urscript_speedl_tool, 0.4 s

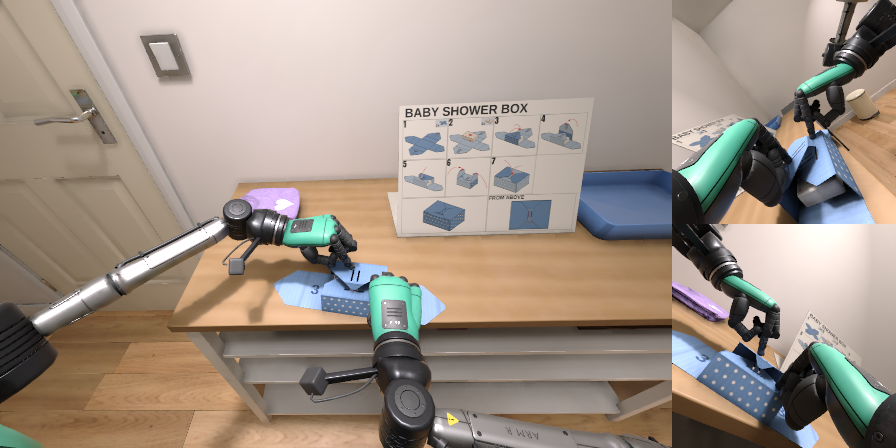R 58 419 280, 5 76 65, 7 -65 76, 0, tips 21 44 80, 17 48 124, 6 43 74, -10 40 66, -22 39 60. L 5 407 340, 60 80 -6, -80 60 8, 0, tips 21 -44 81, 17 -50 125, 6 -44 75, -10 -40 66, -23 -39 60. Base. Camera 471, -3 66 75, 100 4 0

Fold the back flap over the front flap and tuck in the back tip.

speedl(in_tool([0.000, 0.000, 0.000, 0.00, 0.00, 0.00]), a=5) # right
rq_move(255) # right
set_thumb([0.000, 0.000, 0.000]) # right
set_index([0.000, 0.000, 0.000]) # right
set_middle([0.000, 0.000, 0.000]) # right
set_ring([0.000, 0.000, 0.000]) # right
set_little([0.000, 0.000, 0.000]) # right
speedl(in_tool([-0.010, 0.002, 0.006, 0.00, 0.00, 0.00]), a=5) # left
rq_move(255) # left
set_thumb([0.000, 0.000, 0.000]) # left
set_index([0.000, 0.000, 0.000]) # left
set_middle([0.000, 0.000, 0.000]) # left
set_ring([0.000, 0.000, 0.000]) # left
set_little([0.000, 0.000, 0.000]) # left
set_base([0.000, 0.000, 0.000])
